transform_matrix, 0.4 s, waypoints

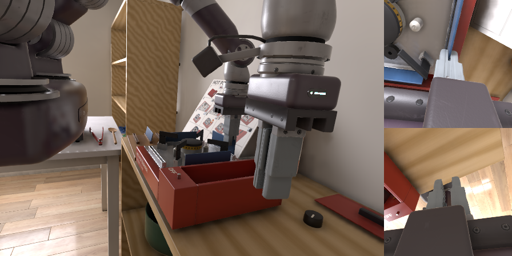R 349 -314 150, 0 0 -100, -26 -97 0, 14. L 502 -7 106, 0 2 -100, 100 0 0, 2. Base. Camera 158 -492 262, 41 88 -22, 91 -41 7
right matrix: 0.965 -0.261 -0.001 0.349 -0.261 -0.965 0.000 -0.314 -0.001 0.001 -1.000 0.150; gripper: 0.014
left matrix: 0.001 1.000 0.003 0.502 1.000 -0.001 0.017 -0.007 0.017 0.003 -1.000 0.106; gripper: 0.002
base: 0.000 0.000 0.000

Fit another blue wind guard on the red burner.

right matrix: 0.967 -0.256 -0.001 0.349 -0.256 -0.967 -0.002 -0.313 -0.001 0.002 -1.000 0.150
left matrix: 0.006 1.000 -0.008 0.499 1.000 -0.006 -0.004 -0.003 -0.004 -0.008 -1.000 0.094; gripper: 0.000
